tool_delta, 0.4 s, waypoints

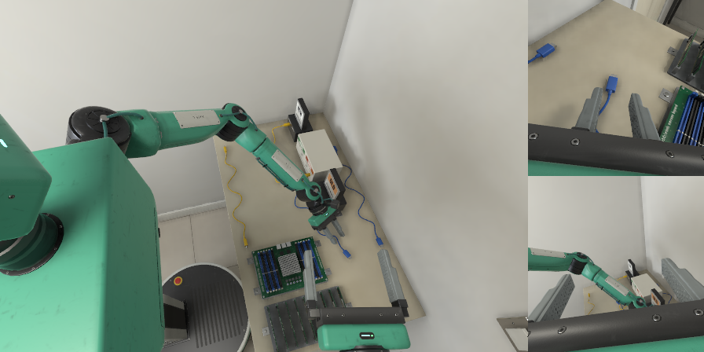R 132 425 104, -1 7 100, 100 0 1, 110. L 278 957 313, 55 54 -64, -76 0 -65, 34. Base. Camera 1019, 0 85 52, 100 0 0

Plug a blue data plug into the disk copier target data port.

R500500499500500500500 L498496559505500497500
